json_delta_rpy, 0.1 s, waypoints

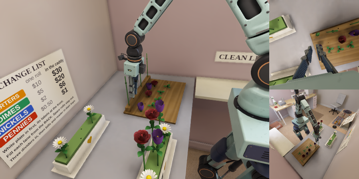R 523 -107 154, 13 -2 -99, -9 -100 1, 19. Base. Camera 252 527 615, 32 -78 -54, -94 -33 -8

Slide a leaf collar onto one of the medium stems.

{"arm": {"position": {"x": -44.4, "y": -57.1, "z": -30.9}, "rotation": {"roll": 0.7, "pitch": 4.5, "yaw": 2.7}}, "base": {"forward": 0.8, "left": 0.4, "turn_left": 0.0}}
